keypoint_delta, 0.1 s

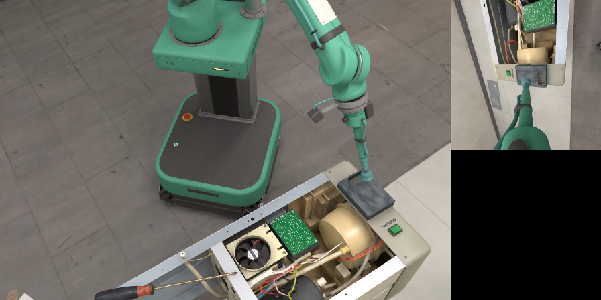R 270 905 573, 25 91 -32, -52 41 75, 40. Camera 1766, -7 80 60, 100 8 0

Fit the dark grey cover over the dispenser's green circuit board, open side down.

R509507489488514517486503520
